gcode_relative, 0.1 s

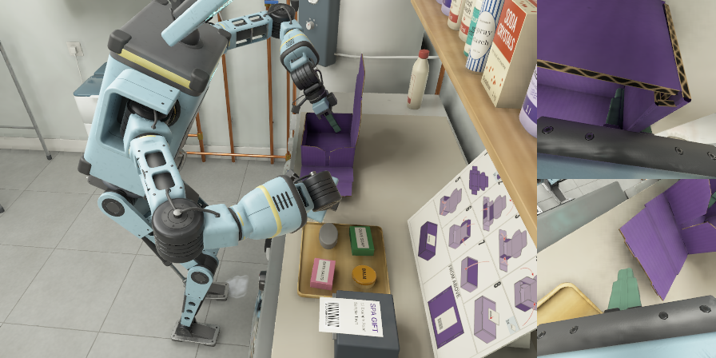R 494 -245 897, 2 67 -74, 32 69 64, 0. L 542 161 888, 55 -9 -83, 3 100 -9, 9. Base. Camera 473 -1098 1631, -11 79 -61, 99 11 -3

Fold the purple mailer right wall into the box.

T1 G91 G1 X0.1 Y11.4 Z-1.1 A0.1 B-0.8 C0.8 S0.0
T2 G91 G1 X0.0 Y0.0 Z0.0 A0.0 B0.0 C0.0 S4.6
